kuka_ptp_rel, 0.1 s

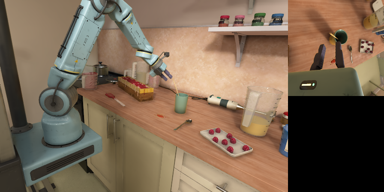R joints 39 20 37 117 -102 38 -126, 587 -145 1103, 61 -45 -65, -7 -85 52, 28. Torso joints 532. Base. Camera -147 -660 1269, 69 66 -31, 70 -71 5

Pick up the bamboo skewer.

PTP_REL {A1 -0.23, A2 0.98, A3 -0.41, A4 -0.47, A5 -1.11, A6 0.09, A7 0.62}
